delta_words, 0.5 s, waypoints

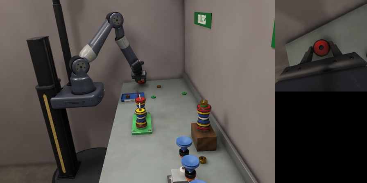R -18 545 1640, 13 76 64, 98 0 -19, 57. Base. Camera 580, -3 36 93, 100 9 0

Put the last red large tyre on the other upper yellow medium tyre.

R left 2 up 94 near 167 cw 5 close 8 B500500500
